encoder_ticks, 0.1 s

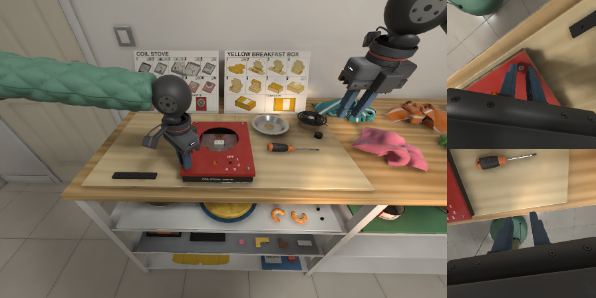R joints 128 69 -104 134 108 -93 60, 534 -300 259, 13 1 -99, 7 -100 0, 29. L joints 109 47 -103 137 99 -82 -139, 514 121 98, 0 0 -100, 73 69 0, 17. Torso joints 589. Base. Camera 144 0 476, 75 1 -66, 2 -100 0
3509,2828,869,3568,3279,993,2735,29,3284,2584,878,3602,3175,1119,463,17,589,0,0,2048

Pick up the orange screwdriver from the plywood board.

3471,2809,870,3549,3267,1016,2592,38,3310,2600,881,3601,3205,1109,545,17,589,0,0,2048
